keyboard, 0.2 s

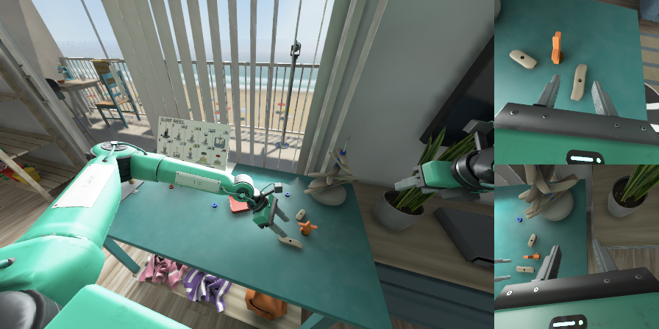R 424 307 297, 8 84 53, 99 0 -16, 52. L 125 523 324, 68 69 -22, -31 0 -95, 52. Base. Head 17 36. Camera 600, 0 61 79, 100 1 0

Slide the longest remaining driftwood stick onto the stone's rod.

L> a7 f6 s6 e2
